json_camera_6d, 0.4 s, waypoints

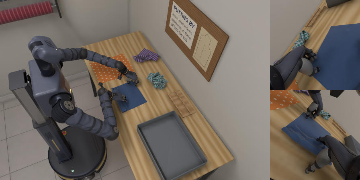R -140 91 1691, -1 61 79, 89 -35 28, 96, tips 15 -12 123, 21 106 124, 4 106 126, -13 107 122, -28 105 102. L -22 -48 1802, -1 61 79, -99 -9 6, 27, tips 15 -26 124, 20 -68 125, 4 -67 125, -12 -62 122, -28 -64 109. Base. Camera 1414, 1 -61 -79
{"right": {"position": [-0.140, 0.091, 1.691], "rotation": [-0.448, -0.709, 0.544, 0.894, -0.349, 0.281], "gripper": 0.096, "thumb": [0.015, -0.012, 0.123], "index": [0.021, 0.106, 0.124], "middle": [0.004, 0.106, 0.126], "ring": [-0.013, 0.107, 0.122], "little": [-0.028, 0.105, 0.102]}, "left": {"position": [-0.022, -0.048, 1.802], "rotation": [-0.108, 0.786, -0.609, -0.994, -0.090, 0.061], "gripper": 0.027, "thumb": [0.015, -0.026, 0.124], "index": [0.020, -0.068, 0.125], "middle": [0.004, -0.067, 0.125], "ring": [-0.012, -0.062, 0.122], "little": [-0.028, -0.064, 0.109]}, "base": [0.000, 0.000, 0.000]}

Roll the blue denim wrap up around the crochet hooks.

{"right": {"position": [-0.135, 0.088, 1.692], "rotation": [-0.448, -0.709, 0.544, 0.894, -0.349, 0.282], "gripper": 0.096, "thumb": [0.015, -0.012, 0.123], "index": [0.021, 0.106, 0.124], "middle": [0.004, 0.106, 0.126], "ring": [-0.013, 0.107, 0.122], "little": [-0.028, 0.105, 0.102]}, "left": {"position": [-0.023, -0.049, 1.801], "rotation": [-0.108, 0.786, -0.609, -0.994, -0.092, 0.058], "gripper": 0.027, "thumb": [0.015, -0.025, 0.124], "index": [0.021, -0.067, 0.125], "middle": [0.004, -0.068, 0.125], "ring": [-0.012, -0.064, 0.122], "little": [-0.028, -0.066, 0.109]}, "base": [0.000, 0.000, 0.000]}
